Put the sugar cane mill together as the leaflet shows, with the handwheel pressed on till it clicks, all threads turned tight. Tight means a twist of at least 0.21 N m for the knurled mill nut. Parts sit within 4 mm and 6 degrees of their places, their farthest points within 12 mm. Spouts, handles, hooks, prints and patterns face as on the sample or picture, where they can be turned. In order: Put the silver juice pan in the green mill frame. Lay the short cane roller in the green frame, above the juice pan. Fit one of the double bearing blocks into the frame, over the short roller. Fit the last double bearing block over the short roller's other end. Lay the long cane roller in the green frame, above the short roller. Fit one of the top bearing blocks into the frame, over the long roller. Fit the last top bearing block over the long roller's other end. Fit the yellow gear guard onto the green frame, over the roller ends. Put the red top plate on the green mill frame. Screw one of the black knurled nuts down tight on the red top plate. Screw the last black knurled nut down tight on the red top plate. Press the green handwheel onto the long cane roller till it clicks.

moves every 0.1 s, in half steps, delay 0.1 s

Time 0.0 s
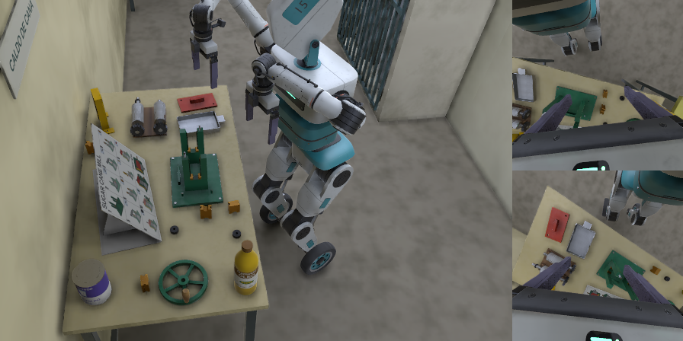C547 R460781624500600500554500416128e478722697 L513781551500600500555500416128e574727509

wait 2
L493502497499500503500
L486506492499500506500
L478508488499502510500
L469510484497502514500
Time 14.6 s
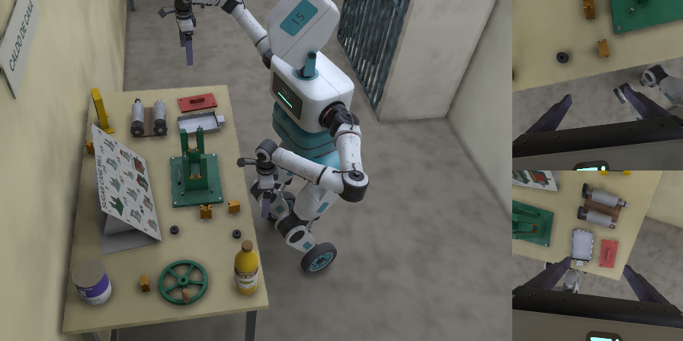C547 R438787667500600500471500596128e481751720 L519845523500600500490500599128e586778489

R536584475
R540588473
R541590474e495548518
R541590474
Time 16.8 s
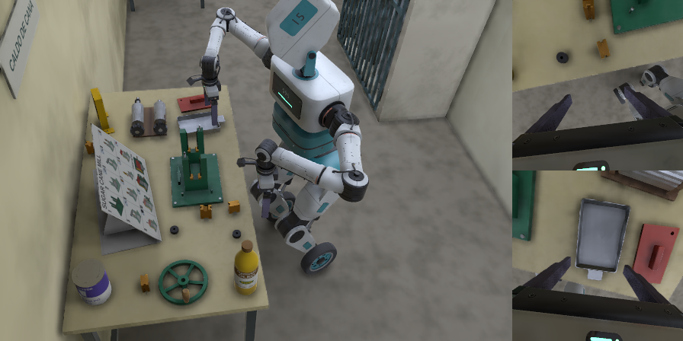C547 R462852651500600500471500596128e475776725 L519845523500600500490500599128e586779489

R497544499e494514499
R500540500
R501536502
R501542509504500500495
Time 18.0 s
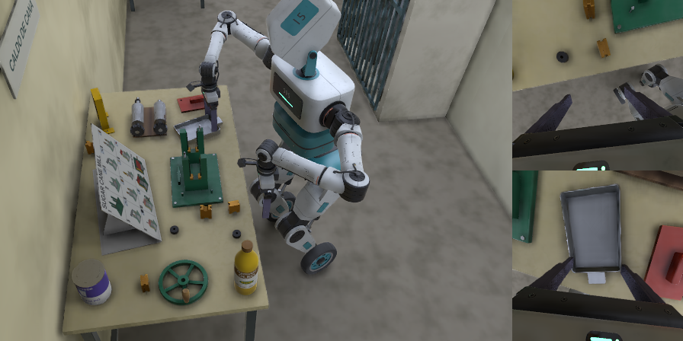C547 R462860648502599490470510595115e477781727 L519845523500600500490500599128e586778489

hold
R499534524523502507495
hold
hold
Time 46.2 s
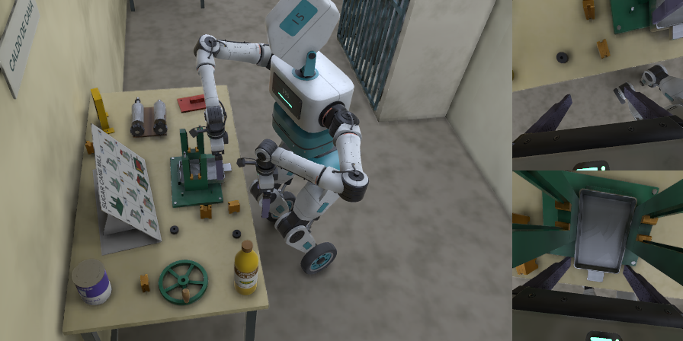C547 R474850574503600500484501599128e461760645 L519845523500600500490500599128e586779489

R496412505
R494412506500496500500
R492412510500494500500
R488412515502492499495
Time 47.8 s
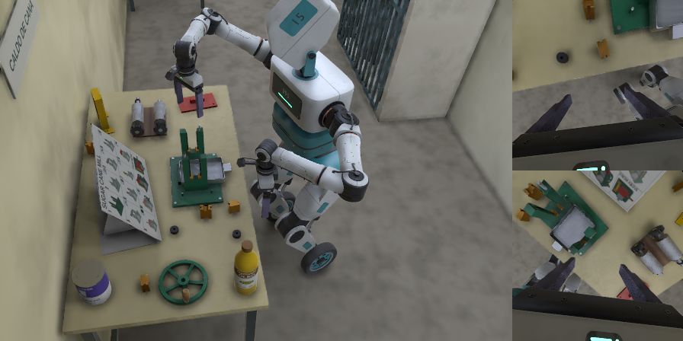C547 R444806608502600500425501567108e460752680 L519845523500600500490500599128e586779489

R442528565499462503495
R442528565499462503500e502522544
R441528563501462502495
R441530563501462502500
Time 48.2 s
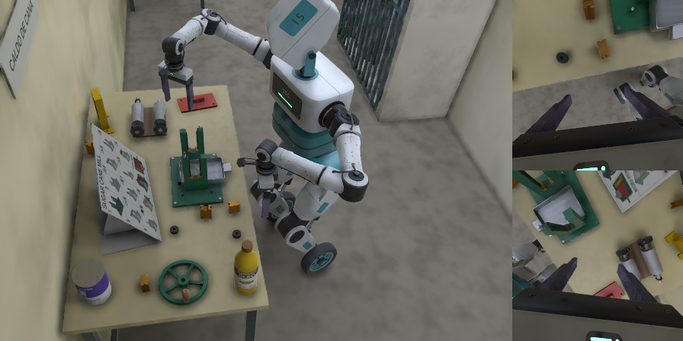C547 R432812622501600500409501542098e460759690 L519845523500600500490500599128e586779489

R442532565500462500495
R442530565498462501500
R442530565499462503495
R441536563501462502500
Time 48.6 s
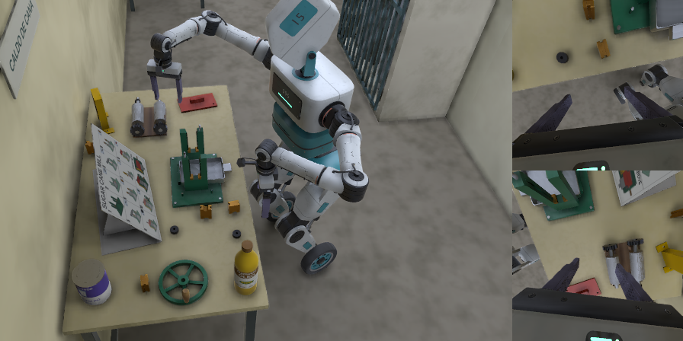C547 R419819636501600499401501515088e460765697 L519845523500600500490500599128e586779489

R446550557501466502495
R455564549501470502500
R469572534501480502496e501522513
R481570519501488502500
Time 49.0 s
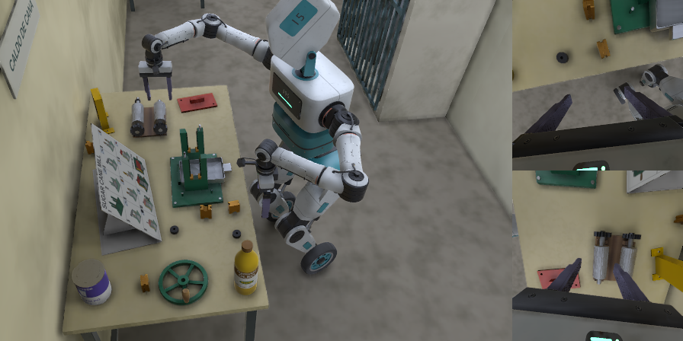C547 R407830649501600500401501489078e460771701 L519845523500600500490500599128e586779489

R491552508
R498534504
R500516500
R502504499
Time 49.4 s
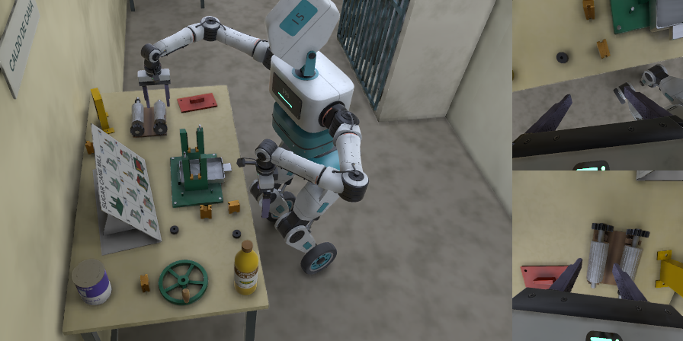C547 R404842652500600500401500483074e460774703 L519845523500600500490500599128e586779489

hold
hold
hold
R500510500
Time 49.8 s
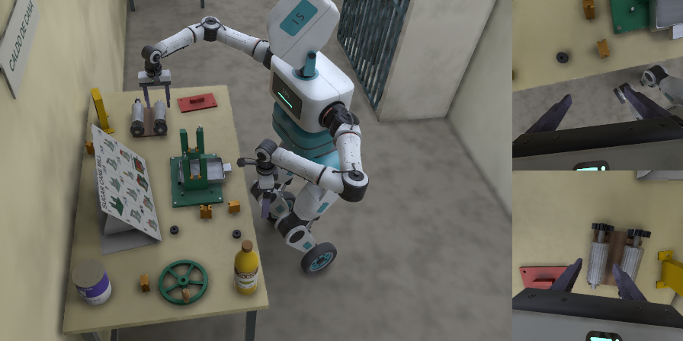C547 R405842652500600500401500484074e460775703 L519845523500600500490500599128e586779489

R498524501
R498536501
R498544501
R501544502
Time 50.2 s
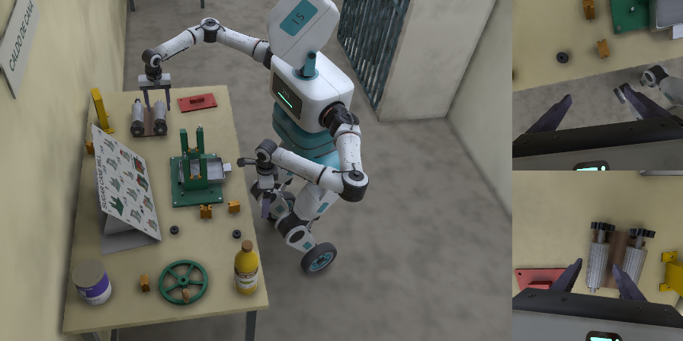C547 R404848652500600500401500484074e459776703 L519845523500600500490500599128e586779489

R500540500
R499532498498500501500
R500526500
R500514500
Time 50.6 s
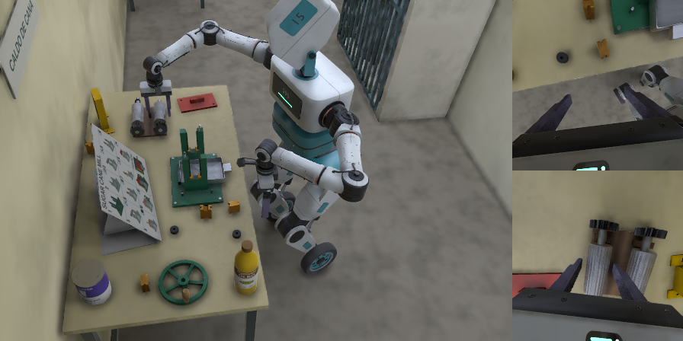C547 R404856652500600500401500484074e459780703 L519845523500600500490500599128e586779489

R500504500
hold
R500500500500500500493
hold
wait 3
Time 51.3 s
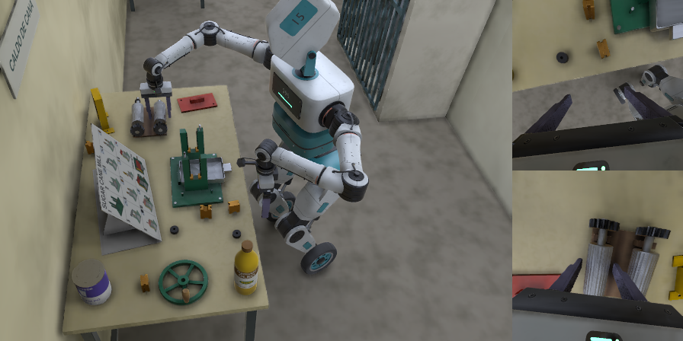C547 R404857652500600500401500484067e459780703 L519845523500600500490500599128e586779489

R500500500500500500493
hold
R500498500500500500493
hold
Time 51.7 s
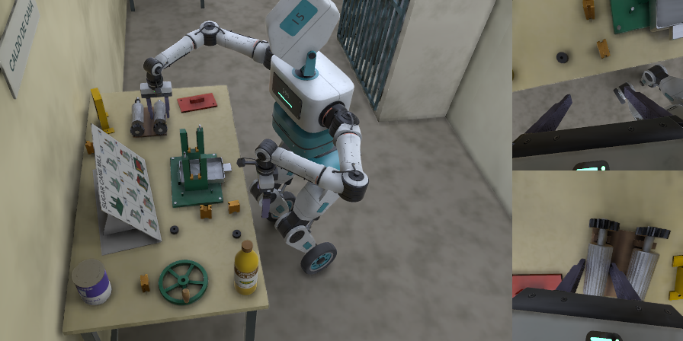C547 R404857652500600500401500484053e459780703 L519845523500600500490500599128e586779489

R500500500500500500493
hold
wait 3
R500490500
R500476500
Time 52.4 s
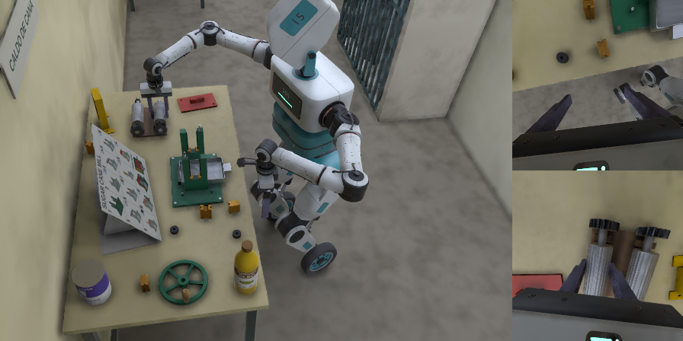C547 R404857652500600500401500484052e459780703 L519845523500600500490500599128e586779489

R501448497
R500418493
R505394485e501464494
R511394479e501462490
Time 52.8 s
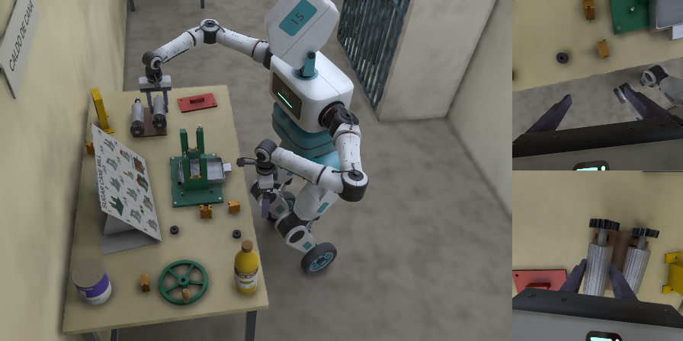C547 R405847652500600501401500484052e459778703 L519845523500600500490500599128e585779489

R516400466e499464484
R525408456e498464478
R534412441e499460472
R540418432e497462464
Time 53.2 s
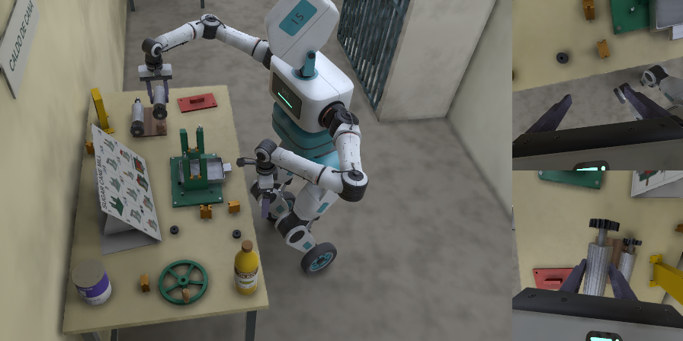C547 R409828644500600500401500484052e459770700 L518845523500600500490500599128e585778489

R543424426e495468458
R542428424e497466454
R544432423e500460448
R547434421e501464445
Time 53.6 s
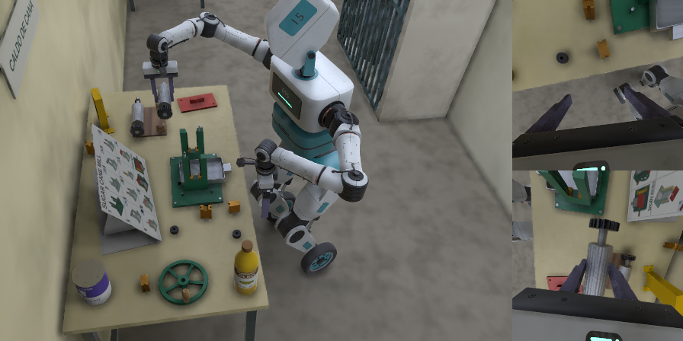C547 R418814628500600500401500484052e458763691 L518845523500600500490500599128e585778489

R549440420e502468442
R549446417e506468437
R550454414e508470434
R552460410e512472429
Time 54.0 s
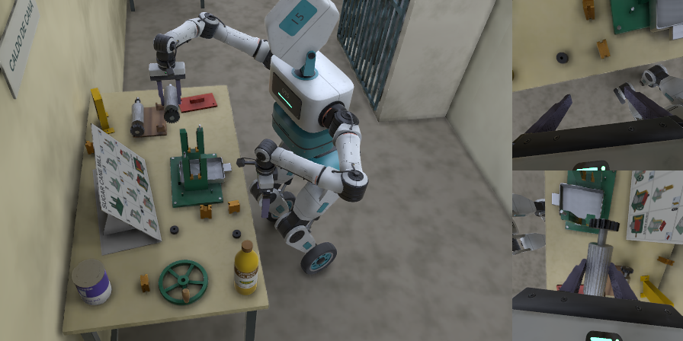C547 R428803610500600500401500484052e458756677 L519845523500600500490500599128e585778489

R552468410e514478428
R554478409e515486427
R554486409e518488423
R553490408e524492421
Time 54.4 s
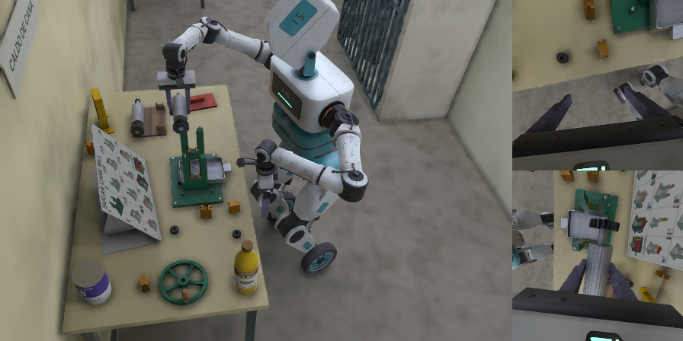C547 R440799590500600500401500484052e461751661 L519845523500600500490500599128e585779489

R552492410e527496422
R549500417e528500428
R533518444e516506454
R516534473e500514486
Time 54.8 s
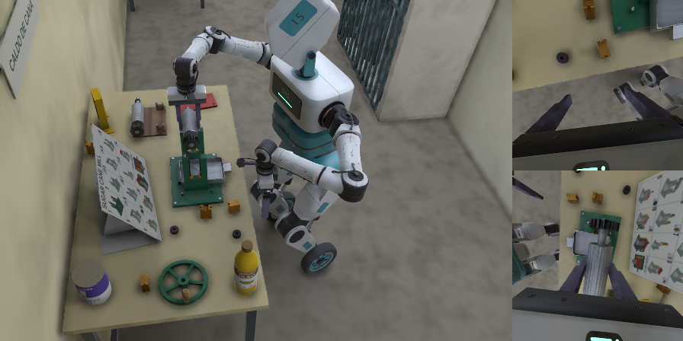C547 R450801571500600500401500484052e466751643 L519845523500600500490500599128e585778489

R504530495e494512501
R500514500e496506505
R501504502e498502504
R501502502e498502504
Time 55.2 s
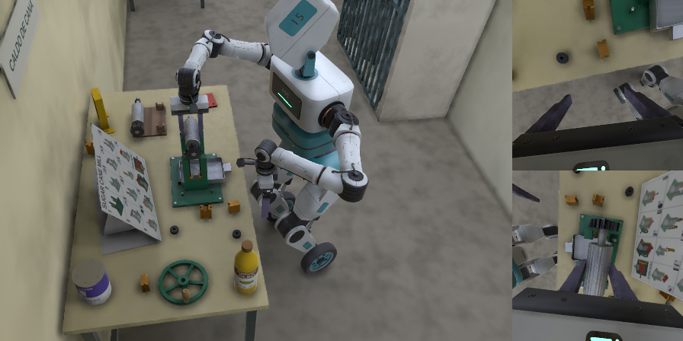C547 R451808568500600500401500484052e466754641 L519845523500600500490500599128e585779489

Re499500503
hold
hold
hold
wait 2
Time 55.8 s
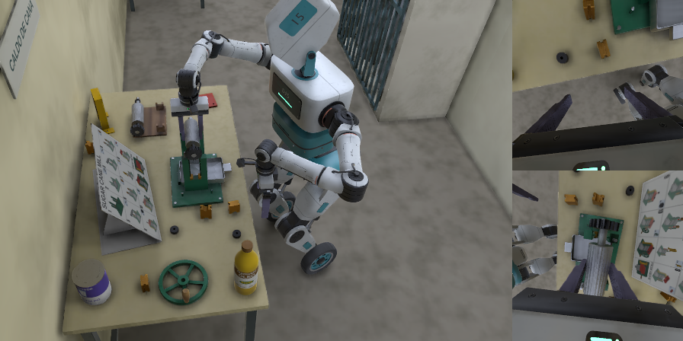C547 R451809569500600500401500484052e465755642 L519845523500600500490500599128e586779489

hold
hold
R504488502
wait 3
R502500499
R503512501497500499500
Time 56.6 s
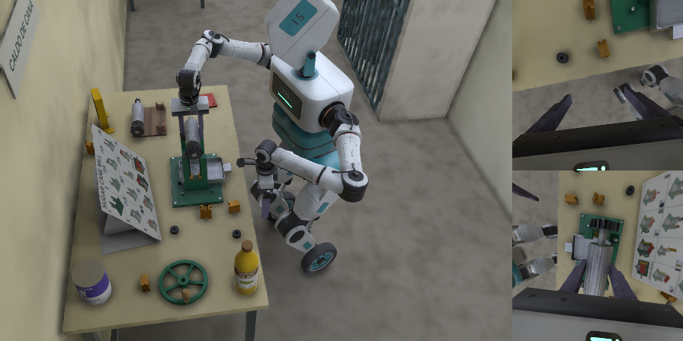C547 R451809569500600500401500484052e465754642 L519845523500600500490500599128e586779489

R503532501
R501546502
R501554502
R502554499
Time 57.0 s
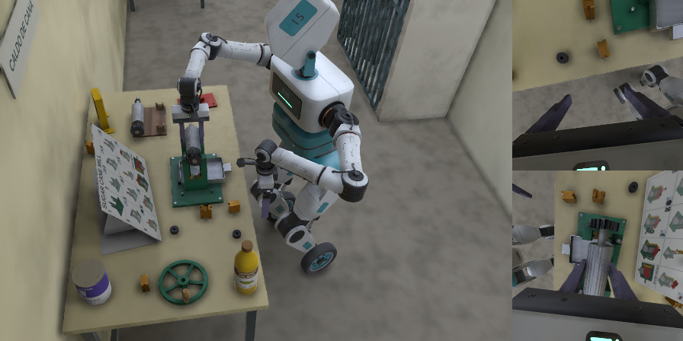C547 R451819569500600499401500484053e463758643 L519845523500600500490500599128e586779489

R503558501e489524502
R501556502e491522501
R501556502e492524498
R501554502e492526498
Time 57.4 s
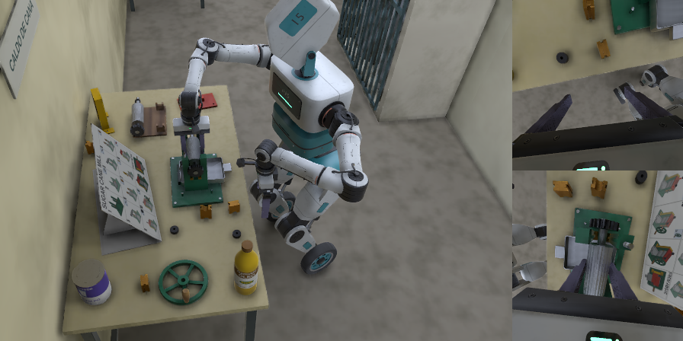C547 R451834569500600499401500484052e460764644 L519845523500600500490500599128e586779489

R503544501e494520499
R500532500e496514498
R501520502e497510499
R501506502e498504501
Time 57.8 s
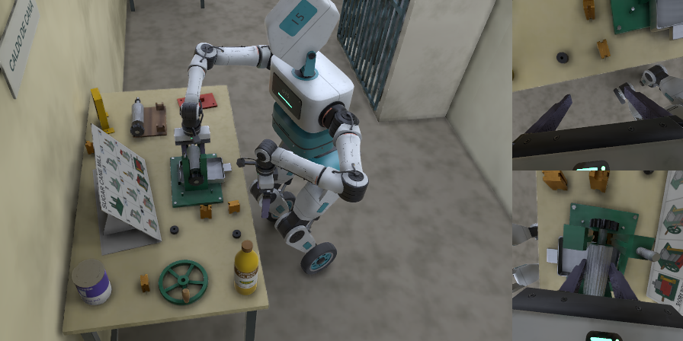C547 R452845569500600499401500484053e459770644 L519845523500600500490500599128e586779489

hold
R501494502503500501500
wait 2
R501504502503500501510
R501504502503500501509
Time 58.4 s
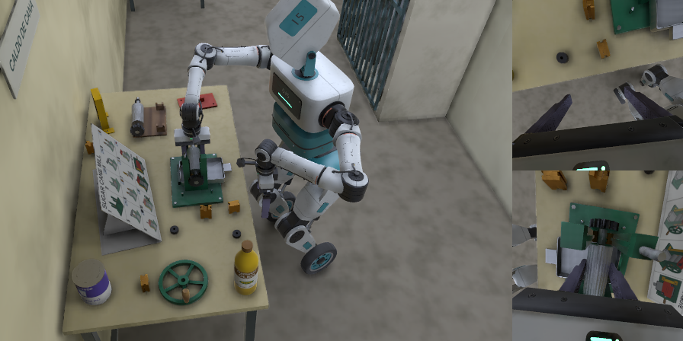C547 R451846569500600498401500484052e458770644 L519845523500600500490500599128e586779489

hold
hold
hold
hold
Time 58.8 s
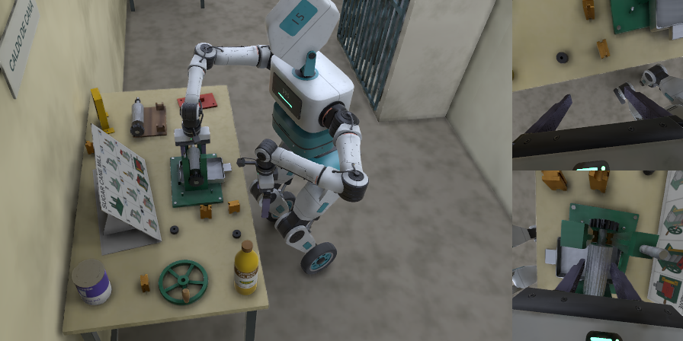C547 R451846569500600497401500484061e458771645 L519845523500600500490500599128e586779489

hold
R501500502
hold
hold
hold
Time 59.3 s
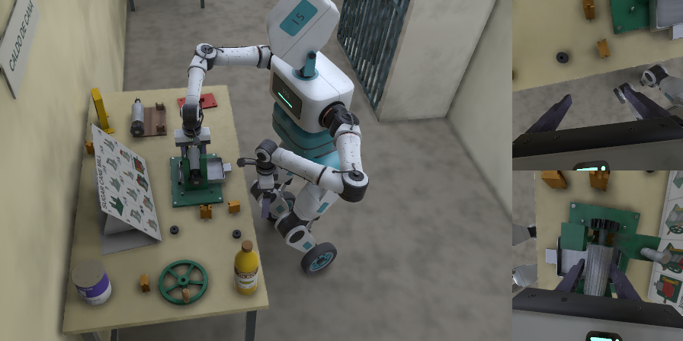C547 R452846569500600499401500484061e458771644 L519845523500600500490500599128e586779489

hold
hold
R497502499
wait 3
R500490500
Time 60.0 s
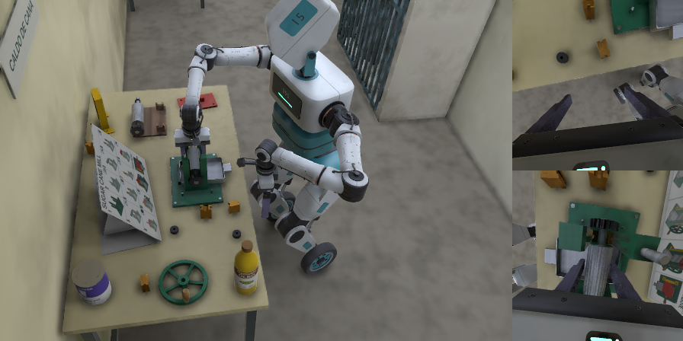C547 R451846569500600499401500484061e459771644 L519845523500600500490500599128e586779489

R500478500
R500460500
R500442500
R500422500
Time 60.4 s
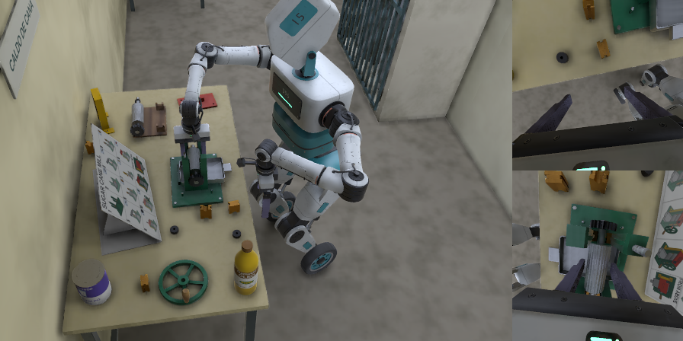C547 R451840569500600499401500484061e459769644 L519845523500600500490500599128e586779489

R502410499
R502404499
R500406500
R501418502
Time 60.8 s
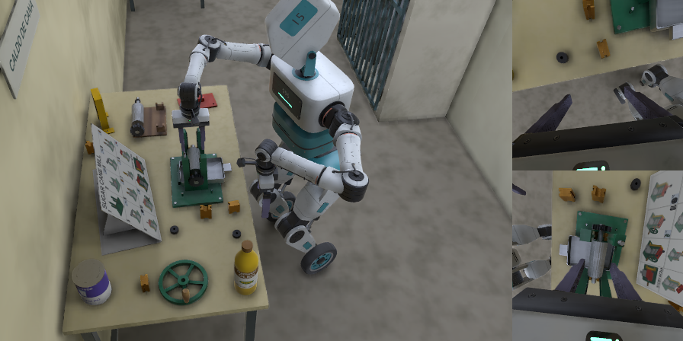C547 R451820569500600499401500484061e462761644 L519845523500600500490500599128e586779489

R500434500
R500454500
R500472500
R500488500
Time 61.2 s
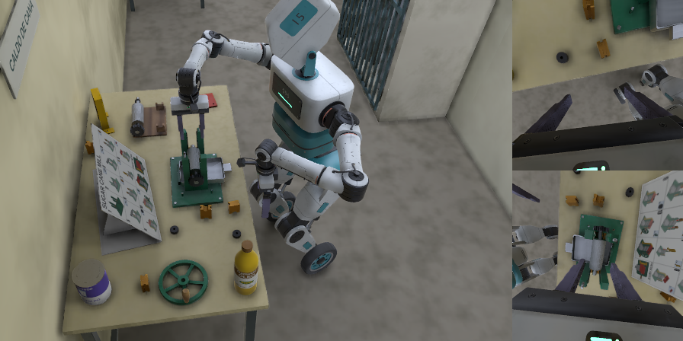C547 R452807569500600499401500484061e465755642 L519845523500600500490500599128e585779489

hold
hold
B501500500
B510500500
B525500500
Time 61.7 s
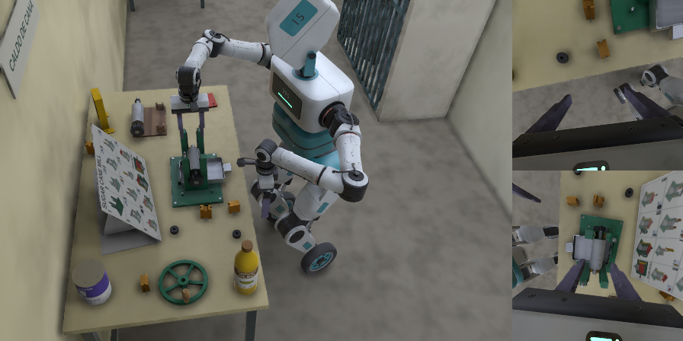C547 R451806569500600499401500484061e465754642 L518844523500600500490500599128e585779489

B539500500
B544500500
B539500500
B525500500
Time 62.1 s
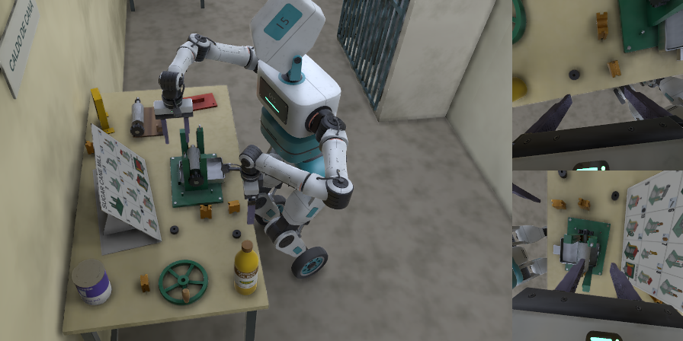C547 R436807560500600499401500484061e453754634 L504845515500600500490500599128e573779482

hold
hold
hold
hold
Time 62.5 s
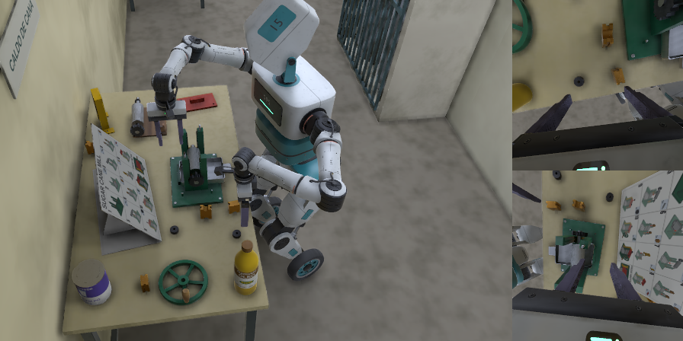C547 R434806559500600499401500484061e447754631 L501844513500600500490500599128e567779478

hold
hold
hold
L500488500
L496476500
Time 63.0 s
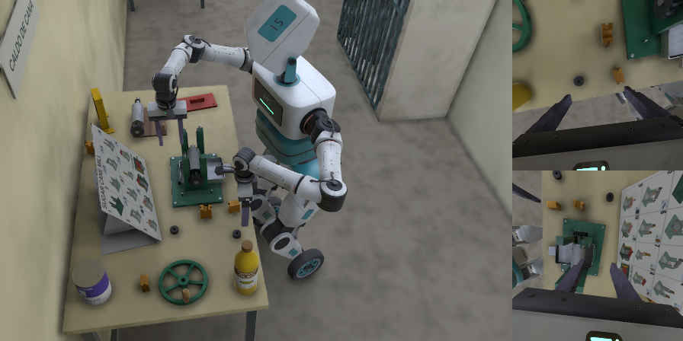C547 R434806559500600499401500484061e447754631 L501845513500600500490500599128e568779479

L477460505
L456452509500502500460
L427466515500504500460
L404486520500506500460
